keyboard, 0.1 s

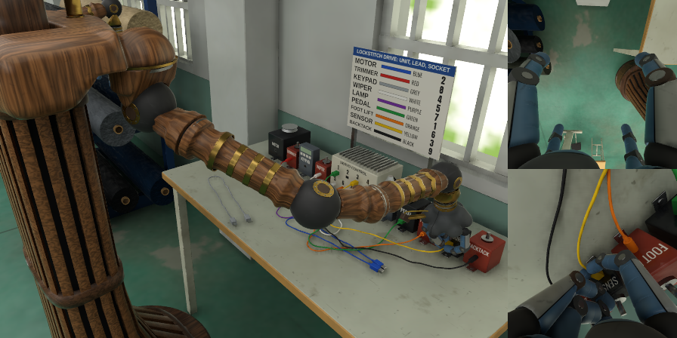R 562 801 1044, 27 94 19, 77 -33 54, 0, tips 0 33 125, 10 -10 163, -1 -29 69, -9 -10 163. L -581 477 1859, 0 100 0, 99 0 -14, 195, tips 0 110 179, 110 0 179, 0 -110 179, -110 0 179. Base. Camera 1640, -1 45 89, 100 2 0

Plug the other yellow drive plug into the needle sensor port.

R> a2 f1 s2 B 0 0 0.1
